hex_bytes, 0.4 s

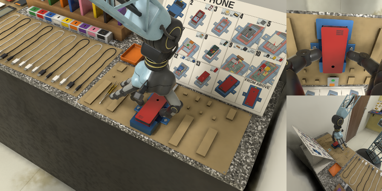R 26 642 563, -4 100 2, -85 -5 52, 55, tips 0 -40 162, 30 121 160, 0 38 165, -30 121 160. Base. Camera 673, 0 72 69, 100 0 0

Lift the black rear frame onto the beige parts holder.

81D7FA7A8821807802A44800800800800800800800800800800800800800800800
